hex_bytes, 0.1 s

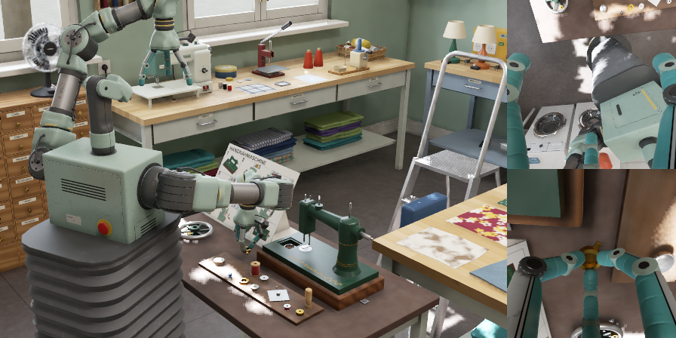R -28 1102 2087, -6 100 -1, -97 -6 -22, 17, tips 0 -17 145, 14 7 145, -15 7 145. L -266 487 2012, 0 100 0, 89 0 -46, 142, tips 0 82 147, 71 -41 147, -71 -41 147. Base. Camera 1150, 0 36 93, 100 0 0

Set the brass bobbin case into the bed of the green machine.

7EA7C379F8198186D5FC4800800800800800800800800800800800800800800800000800800800800800800800800800800800800
